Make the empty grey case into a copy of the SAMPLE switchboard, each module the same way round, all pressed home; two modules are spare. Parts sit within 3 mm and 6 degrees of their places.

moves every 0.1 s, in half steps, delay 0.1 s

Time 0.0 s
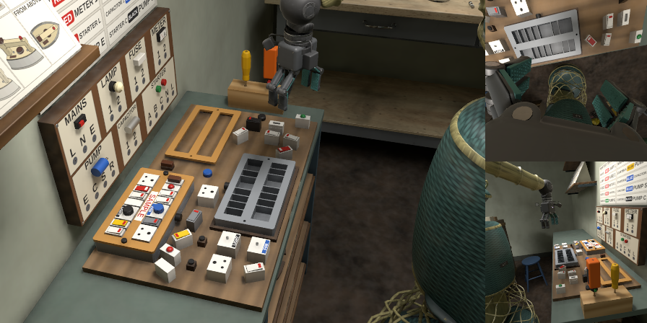C538 R532667525501600500568499573112e639581573

hold
B500500504
B500500516
B500500531
R497500497 B500500545
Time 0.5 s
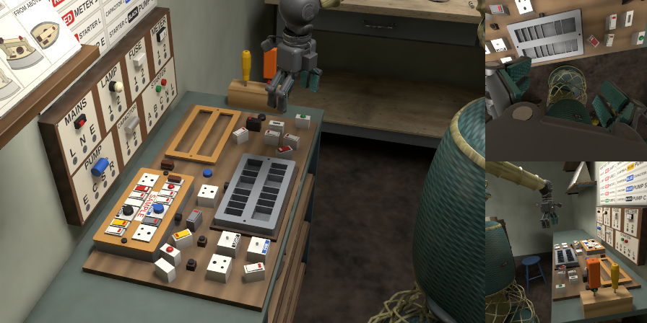C538 R530667520500600500565500576112e634581572

B500500557
R499500496 B500500566
B500500571
B500500572
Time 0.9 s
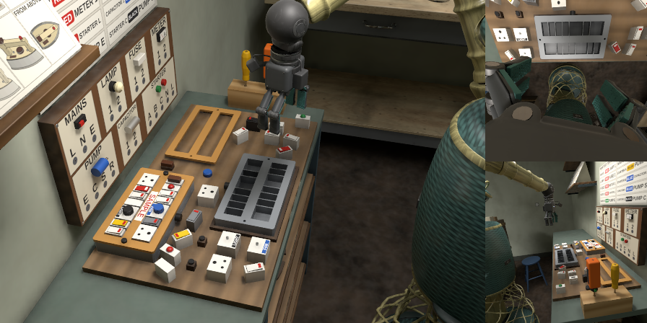C538 R523667499501600500552499586112e620581568

B500500569
B500500563
B500500553
B500500541
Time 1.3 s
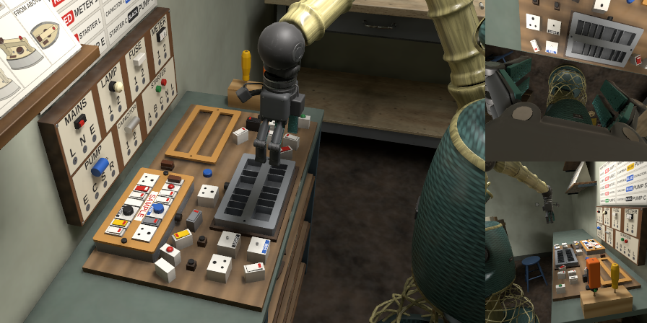C538 R519667470500600501532499595112e597581557

R501500502 B500500525
R501500504
hold
hold
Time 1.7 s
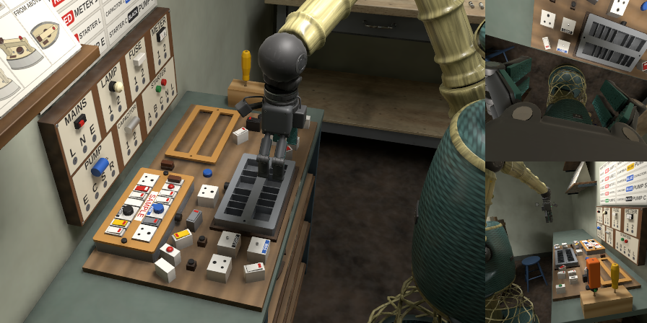C538 R519667465500600501528499596112e593581554

R500500500
hold
hold
R489508498500502500460
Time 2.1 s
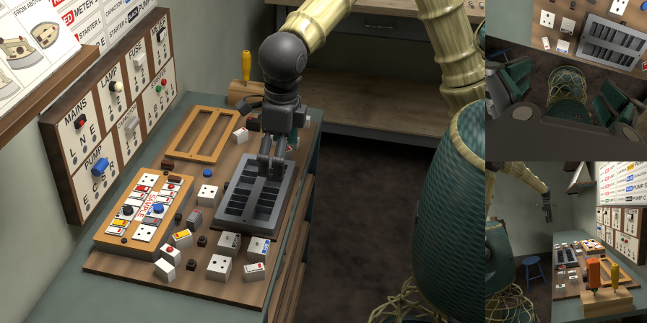C538 R519667465500600501528499596112e593581555

R474522495500504500460
R449544489500508500460
R424562486500512500460e439528463
R400576484500516500460e420540453
